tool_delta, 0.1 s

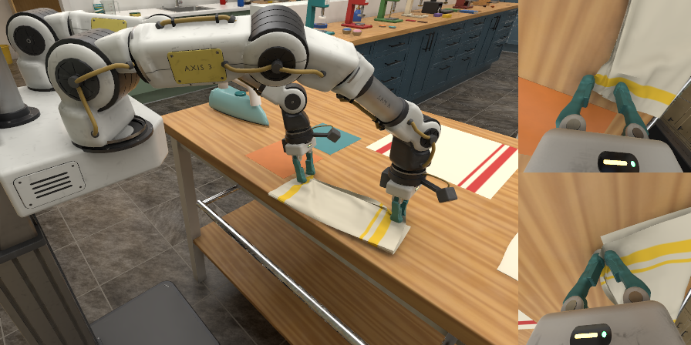R 301 450 527, 5 100 -5, -68 0 -73, 2. L 121 447 684, 21 96 -17, -60 -1 -80, 29. Camera 1344, 0 54 84, 100 0 0

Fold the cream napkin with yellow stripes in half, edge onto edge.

R500500502500500500501 L498501504500500500495
